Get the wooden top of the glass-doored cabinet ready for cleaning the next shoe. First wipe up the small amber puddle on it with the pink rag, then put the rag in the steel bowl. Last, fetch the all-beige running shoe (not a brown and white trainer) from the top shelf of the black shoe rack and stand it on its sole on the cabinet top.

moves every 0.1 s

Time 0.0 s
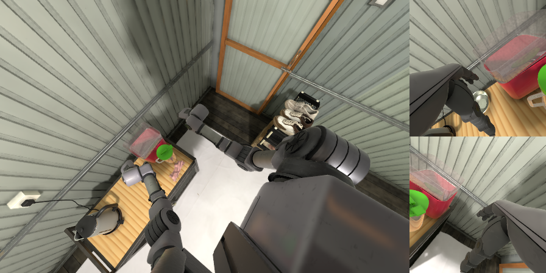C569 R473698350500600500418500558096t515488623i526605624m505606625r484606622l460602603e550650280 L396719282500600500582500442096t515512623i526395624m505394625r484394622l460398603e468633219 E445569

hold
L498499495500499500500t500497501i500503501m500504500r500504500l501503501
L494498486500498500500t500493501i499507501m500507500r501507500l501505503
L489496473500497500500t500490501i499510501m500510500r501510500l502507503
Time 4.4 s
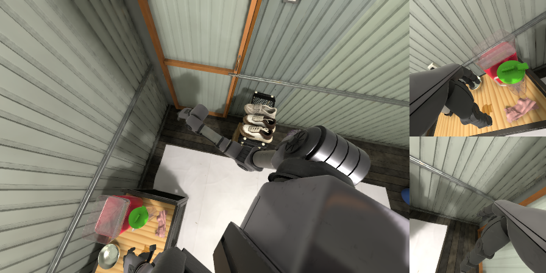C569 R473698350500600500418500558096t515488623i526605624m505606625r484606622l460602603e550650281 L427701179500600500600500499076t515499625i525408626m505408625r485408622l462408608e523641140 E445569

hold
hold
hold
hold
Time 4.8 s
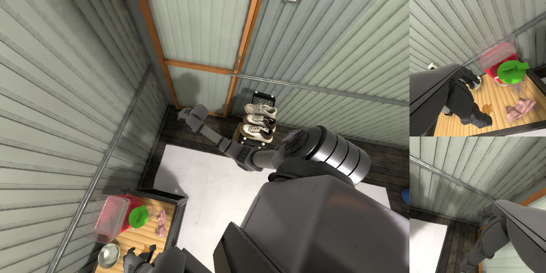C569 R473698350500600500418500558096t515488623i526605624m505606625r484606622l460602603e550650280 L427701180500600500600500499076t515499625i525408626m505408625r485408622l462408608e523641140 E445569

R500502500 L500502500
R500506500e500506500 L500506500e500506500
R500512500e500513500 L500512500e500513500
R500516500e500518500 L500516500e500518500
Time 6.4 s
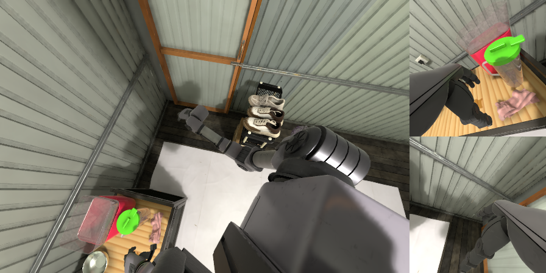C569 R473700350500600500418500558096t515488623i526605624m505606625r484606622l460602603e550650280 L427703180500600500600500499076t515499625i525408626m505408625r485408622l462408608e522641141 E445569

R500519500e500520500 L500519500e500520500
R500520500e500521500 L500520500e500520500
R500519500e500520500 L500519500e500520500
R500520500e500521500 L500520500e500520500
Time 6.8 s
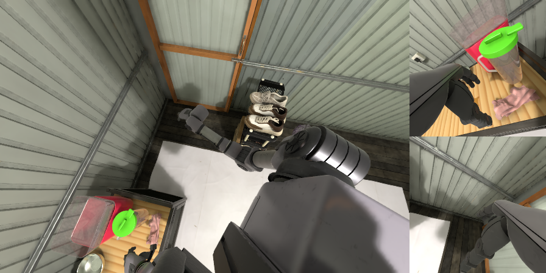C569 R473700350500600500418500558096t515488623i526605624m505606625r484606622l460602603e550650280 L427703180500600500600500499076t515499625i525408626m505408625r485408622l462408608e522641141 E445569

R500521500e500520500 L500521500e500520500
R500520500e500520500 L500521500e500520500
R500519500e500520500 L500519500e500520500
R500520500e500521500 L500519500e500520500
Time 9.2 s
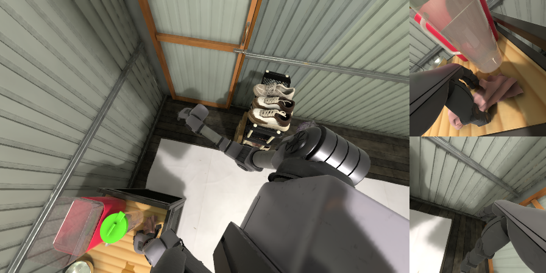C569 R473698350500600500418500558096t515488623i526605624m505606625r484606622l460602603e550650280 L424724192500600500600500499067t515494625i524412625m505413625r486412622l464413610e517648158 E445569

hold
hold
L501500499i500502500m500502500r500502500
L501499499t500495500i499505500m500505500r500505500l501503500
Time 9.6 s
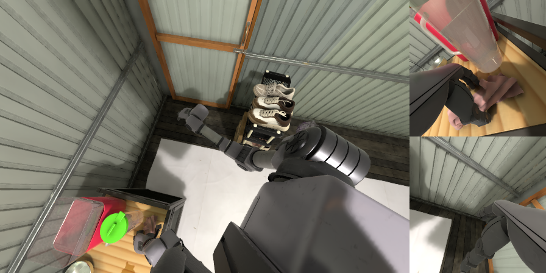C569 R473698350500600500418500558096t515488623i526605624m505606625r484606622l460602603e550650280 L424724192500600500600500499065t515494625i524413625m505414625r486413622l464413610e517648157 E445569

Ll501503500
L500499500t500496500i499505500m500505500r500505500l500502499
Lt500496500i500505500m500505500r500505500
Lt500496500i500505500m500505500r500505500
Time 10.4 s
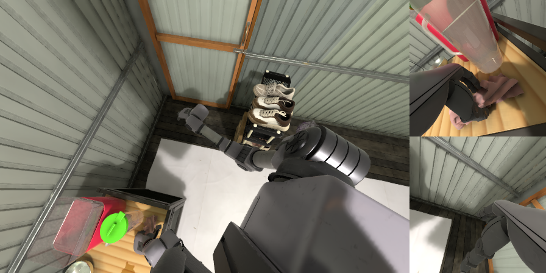C569 R473698350500600500418500558096t515488623i526605624m505606625r484606622l460602603e550650280 L425723192500600500600500499043t515484625i523426625m505427625r487426622l465422609e517648157 E445569

L500497500t500496500i500505500m500504500r500505500l501505500
L500496500t500496500i500505500m500504500r500505500l501506500
L500496500t500495500i500505500m500504500r500505500l501505500
L500497500t500495500i500505500m500504500r500505500l501505500
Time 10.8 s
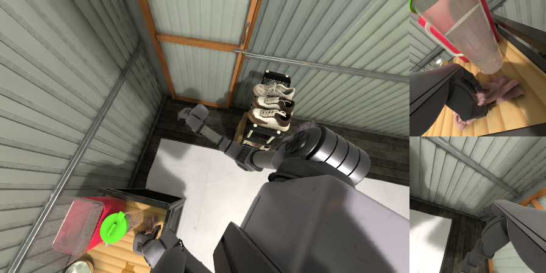C569 R473698350500600500418500558096t515488623i526605624m505606625r484606622l460602603e550650280 L425721192500600500600500499032t515479625i522432625m505431625r487432622l467429609e518647157 E445569

L500498500t500495500i500505500m500504500r500505500l501505500
Lt500495500i500505500m500504500r500505500l501505500
Lt499495500i500505500m500504500r500505500l501505500
Lt499495500i500505500m500504500r500505500l501505500
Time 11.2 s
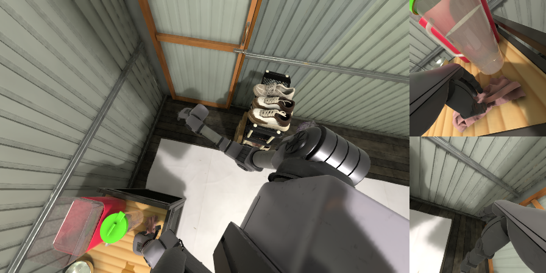C569 R473698350500600500418500558096t515488623i526605624m505606625r484606622l460602603e550650280 L425721192500600500600500499021t515473625i522438625m505436625r488438622l468435609e518647157 E445569

Lt500494500i500505500m500504500r500505500l501504500
L500499500t500494500i500505500m500504500r500505500l501504500
L499492499t500494500i499505500m500504500r500505500l501504500
L499485496t500494500i499505500m500504500r500505500l501504500
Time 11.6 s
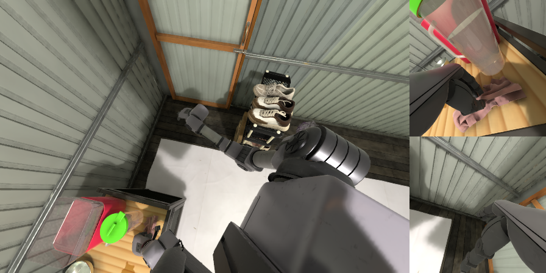C569 R473698350500600500418500558096t515488623i526605624m505606625r484606622l460602603e550650280 L424719192500600500600500499009t515466625i521444626m505441625r488444622l469440609e518647157 E445569

L497479492t500494500i499506500m500505500r500505500l501504500
L494477487t500494499i499506499m500505500r500506500l501505500
L487481479t500494500i499506499m500505500r500506500l501505500
L480487472t500495500i500505499m500505500r500505500l501505500
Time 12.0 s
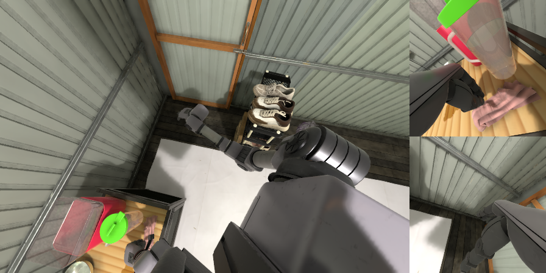C569 R473698350500600500418500558096t515488623i526605624m505606625r484606622l460602603e550650280 L420710184500600500600500499000t515461625i521449626m505447625r489451622l470446609e517646149 E445569

L475492469t500495500m500505500l501505500
L471496469t500496499i500501499m500501500r500498500l500502500
L468499473t501489496i500504498m500501499
L464500477t502484494i499507497m500503498l500499500
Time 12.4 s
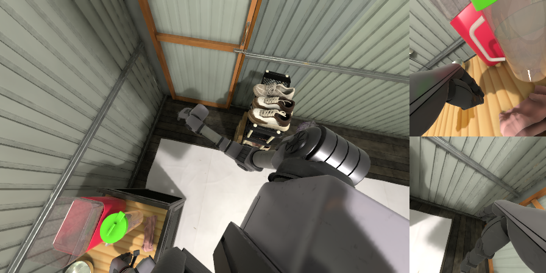C569 R473698350500600500418500558096t515488623i526605624m505606625r484606622l460602603e550650280 L407709172500600500600500499000t514458624i521449626m505449625r489450622l471448609e503643134 E445569

L462501482t503477490i499512495m500505497
L463501485t503483493i499510496m500504498
L471501490t502493497i500505498m500502499
L481501494t501498499i500502499m500501500
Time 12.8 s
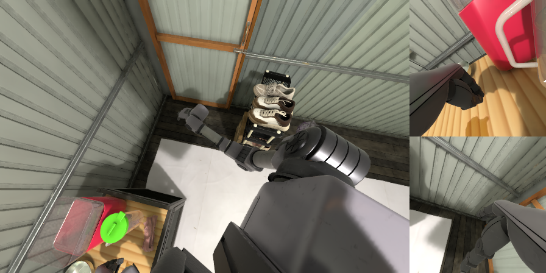C569 R473698350500600500418500558096t515488623i526605624m505606625r484606622l460602603e550650280 L393709166500600500600500499000t514457624i521448626m505449625r489450622l471448609e489641130 E445569

L491501497t501498499
hold
hold
hold
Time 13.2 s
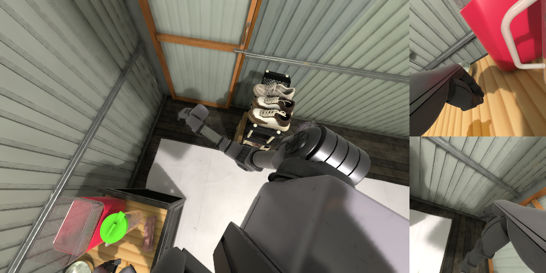C569 R473698350500600500418500558096t515488623i526605624m505606625r484606622l460602603e550650280 L391709166500600500600500499000t514458624i521448626m505449625r489450622l471448609e487641130 E445569

L507500503r500499500
L515500506t500506500i501493501m500492501r499490501l498491502
L522501508t500524502i502481502m500477502r498475502l496479503
L524501510t500535501i503466501m500467501r497466500l494472501
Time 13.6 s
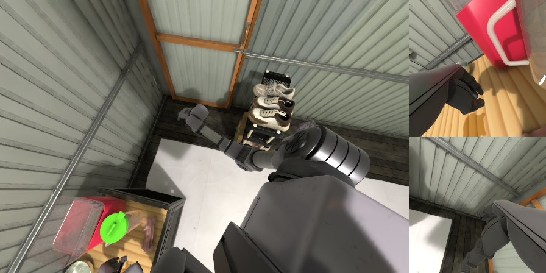C569 R473698350500600500418500558096t515488623i526605624m505606625r484606622l460602603e550650280 L398709168500600500600500499020t514471625i522436627m505435627r488433624l468433612e492642131 E445569

L525500512t500531499i503473499m500475499l496479499
L525500513t500518498i502482498m500484498l497488498
L525501514t500507499r499495499l498491498
L524501515t501501500
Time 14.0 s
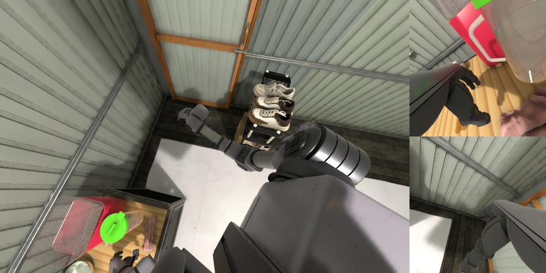C569 R473698350500600500418500558096t515488623i526605624m505606625r484606622l460602603e550650280 L409709174500600500600500499067t514495624i524412626m505413625r486413622l464414610e502643134 E445569

L521502516
L518502517m500499500
L516502518
L515503518
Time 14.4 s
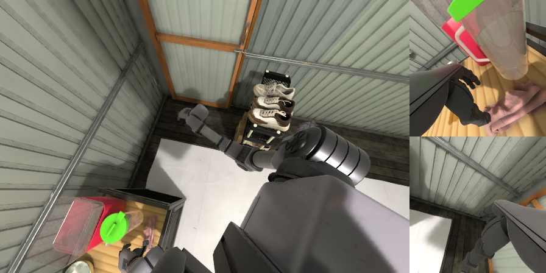C569 R473698350500600500418500558096t515488623i526605624m505606625r484606622l460602603e550650280 L417710182500600500600500499066t515494624i524412626m505412625r486413622l463412609e511645143 E445569

L513504519
L512505519
L510507516
L508510512
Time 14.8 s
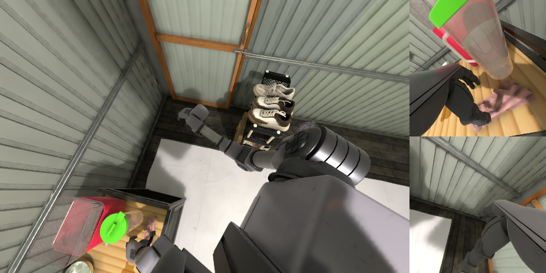C569 R473698350500600500418500558096t515488623i526605624m505606625r484606622l460602603e550650280 L422713189500600500600500499067t515494624i524412626m505412625r486413622l463412609e517647152 E445569

L506511509
L504512506
L503512503
L501512502
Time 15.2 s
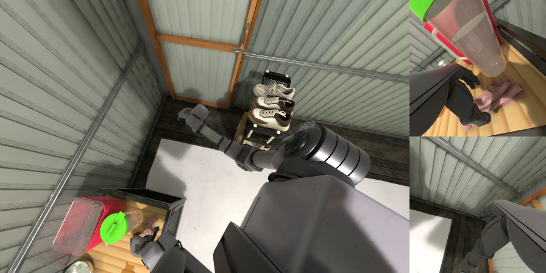C569 R473698350500600500418500558096t515488623i526605624m505606625r484606622l460602603e550650280 L424718192500600500600500499067t515494624i524412626m505412625r486413622l463412609e518647156 E445569

L501513501
L500512500
L500512500
L500511500
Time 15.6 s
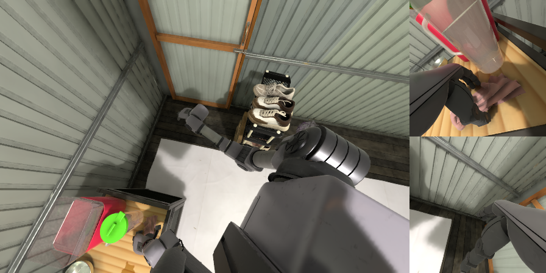C569 R473698350500600500418500558096t515488623i526605624m505606625r484606622l460602603e550650280 L424724192500600500600500499066t515494624i524412626m505412625r486413622l463412609e517648157 E445569

L500507500
hold
hold
L501501499t500496500i500503500m500503500r500503500l501503500
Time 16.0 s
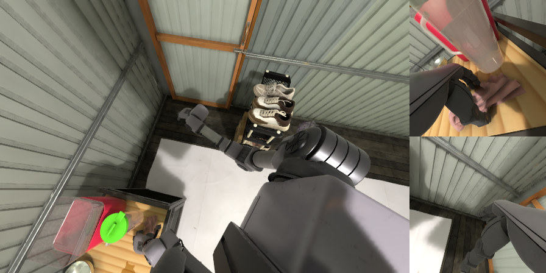C569 R473698350500600500418500558096t515488623i526605624m505606625r484606622l460602603e550650280 L424724192500600500600500499066t515494624i524413626m505413625r486413622l463412610e517648157 E445569

L501500499t500494500i500504500m500505500r500505500l501504500
L501499500i500504500l501504500
Lt500495500i500505500m500505500r500505500l501503500
L500500500t500496500i500505500m500505500r500505500l501504500
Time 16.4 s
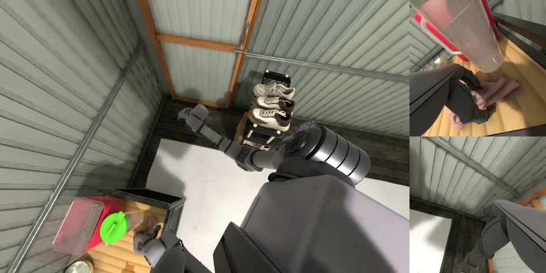C569 R473698350500600500418500558096t515488623i526605624m505606625r484606622l460602603e550650280 L424724192500600500600500499055t515488624i524418626m505419625r486419622l465418610e517648157 E445569

Lt500496500i500505500r500505500
Lt500496500i500505500m500505500r500505500l501503500
Lt500496500i500505500m500505500r500505500l501503500
Lt500496500i500505500r500505500l501503500
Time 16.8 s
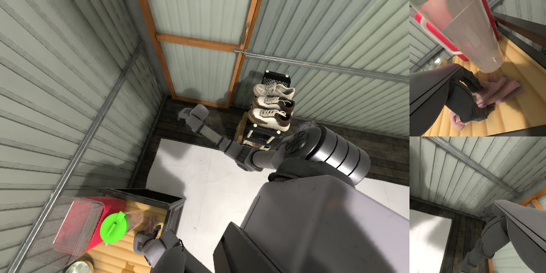C569 R473698350500600500418500558096t515488623i526605624m505606625r484606622l460602603e550650280 L424724192500600500600500499044t515483624i523423626m505425625r487425622l465422610e517648157 E445569

Lt500496500i499505500m500504500r500506500l501503500
Lt500496500i499506500m500504500r501506500l501503500
Lt500496500i499506500m500504500r501506500l501503500
L500499500t500496500i499506500m500504500r501506500l501503500
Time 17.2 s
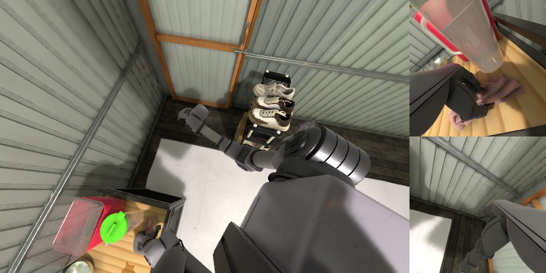C569 R473698350500600500418500558096t515488623i526605624m505606625r484606622l460602603e550650280 L424724192500600500600500499034t515479624i523430626m505430625r487432622l466426610e517648157 E445569

L500498500t500496500i499506500m500504500r501506500l501503500
L500498500t500496500i499506500m500504500r501506500l501504500
L500498500t500496500i499506500m500504500r501506500l501504500
Lt500496500i499506499m500504500r501506500l501504500
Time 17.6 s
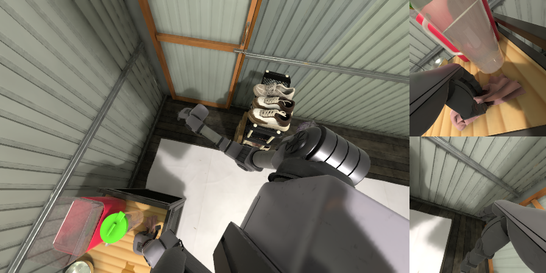C569 R473698350500600500418500558096t515488623i526605624m505606625r484606622l460602603e550650280 L424723192500600500600500499023t515474624i522438626m505435625r488440622l467430610e517648157 E445569

L500498500t500496500i499506499m500504500r501506499l501505500
Lt500495500i499506500m500504500r501506499l501506500
Lt500495500m500504500r501506500l501506500
Lt500495500i500504500m500505500l501506500
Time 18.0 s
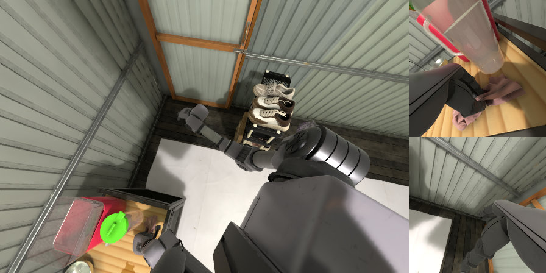C569 R473698350500600500418500558096t515488623i526605624m505606625r484606622l460602603e550650280 L424722192500600500600500499012t516469624i521444626m505440625r489447622l469437610e517648157 E445569

Lt499495500i499506500m500505500r500505500l501506500
Lt499495500m500505500r501506500l501507500
L500499500t500495500i499506499m500505500l501507499
L500493499t500495500i500506498m500505500l501507499
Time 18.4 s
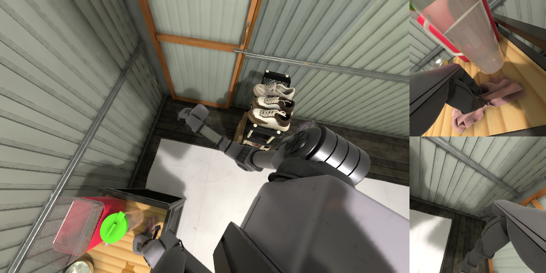C569 R473698350500600500418500558096t515488623i526605624m505606625r484606622l460602603e550650280 L424722192500600500600500499002t515464625i521449626m505446625r489453622l470445609e517648157 E445569

L500486498t500494500m500505500l501506500
L498481495t500493500m500505500
L496478492t501497499m500505500l501504500
L492479486t502487496i499507498m500503498
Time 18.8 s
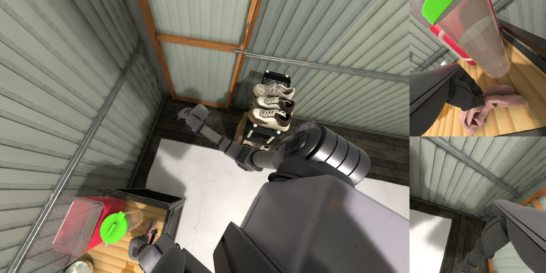C569 R473698350500600500418500558096t515488623i526605624m505606625r484606622l460602603e550650280 L423713189500600500600500499000t514464626i521449626m505450626r489453622l472451609e518647154 E445569

L489482481t504470487i499516493m500508495
L489487481t506456476i498524488m500511493
L492492485t507453472i498526486m500513492
L496496492
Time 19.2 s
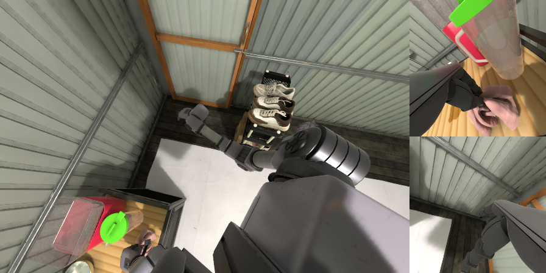C569 R473698350500600500418500558096t515488623i526605624m505606625r484606622l460602603e550650280 L419708182500600500600500499000t514461625i521449626m505449626r489453622l472452609e514645144 E445569

Lm500513493
hold
Li498527486
hold
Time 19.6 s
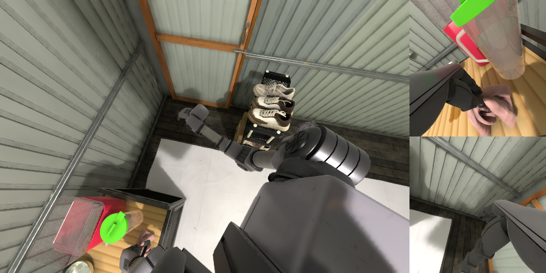C569 R473698350500600500418500558096t515488623i526605624m505606625r484606622l460602603e550650280 L419708181500600500600500499000t513461625i521449626m505449626r489453622l472452609e514645143 E445569

hold
hold
L493500493
L485500485
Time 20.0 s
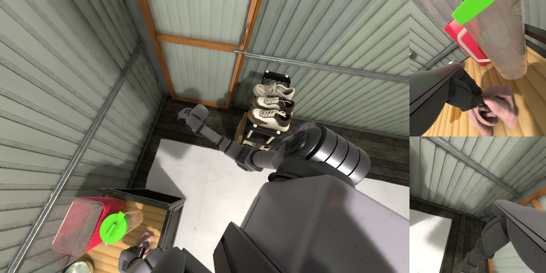C569 R473698350500600500418500558096t515488623i526605624m505606625r484606622l460602603e550650280 L417708179500600500600500499000t513460625i521449626m505449626r489453622l472452609e512645141 E445569

L477499477
L472499472
L467501474
L463503479
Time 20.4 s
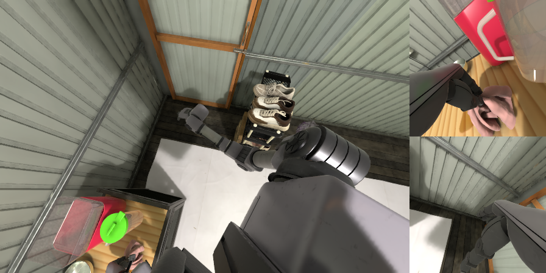C569 R473698350500600500418500558096t515488623i526605624m505606625r484606622l460602603e550650280 L405709169500600500600500499000t513460625i521449626m505449626r489453622l472452609e499641130 E445569

L465507487
L470512493
L482517497
L492520498
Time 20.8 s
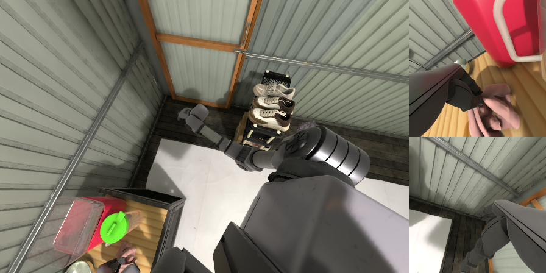C569 R473698350500600500418500558096t515488623i526605624m505606625r484606622l460602603e550650280 L392715165500600500600500499000t513460625i521449626m505449626r489453622l472452609e488642132 E445569

L500522499
L503521499
L503518495
L501513491
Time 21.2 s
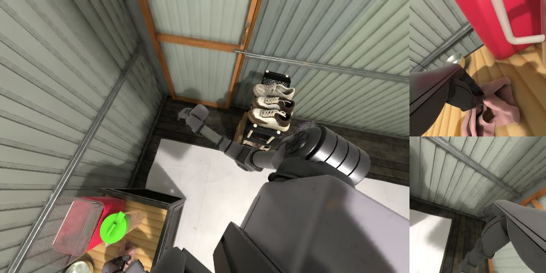C569 R473698350500600500418500558096t515488623i526605624m505606625r484606622l460602603e550650280 L393722164500600500600500499000t513460625i521449626m505449626r489453622l472452609e488644136 E445569

L499508486
L498504483
L498504481
L499504481
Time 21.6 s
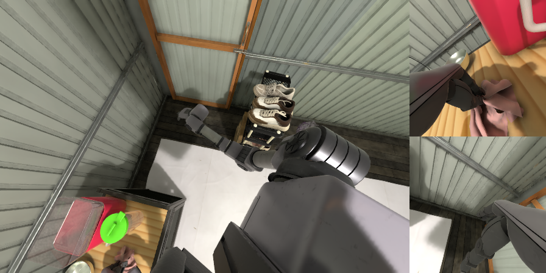C569 R473698350500600500418500558096t515488623i526605624m505606625r484606622l460602603e550650280 L391723158500600500600500498000t513460625i521449626m505449626r489453622l472452609e487642133 E445569

L499504481
L499504481
L499504481
L499504481
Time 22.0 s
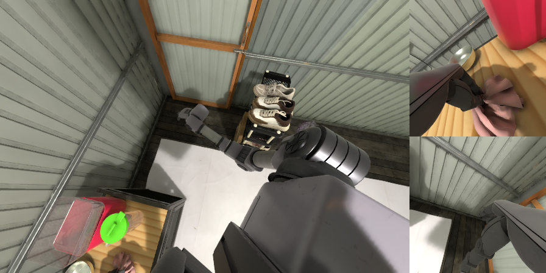C569 R473698350500600500418500558096t515488623i526605624m505606625r484606622l460602603e550650280 L390723150499600500600501498000t513460625i521449626m505449626r489453622l472452609e485640129 E445569

L499504481
L500504481
L504504483
L508504486
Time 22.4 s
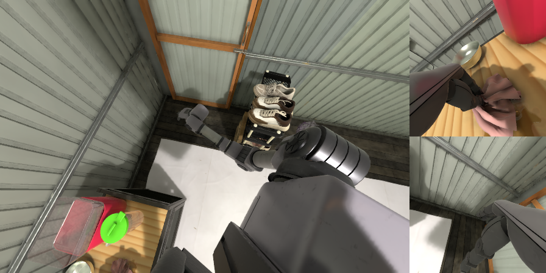C569 R473698350500600500418500558096t515488623i526605624m505606625r484606622l460602603e550650280 L389723144499600500600501498000t513460625i521449626m505449626r489453622l472452609e483637125 E445569

L511504495
L513504504
L512504511
L509504516
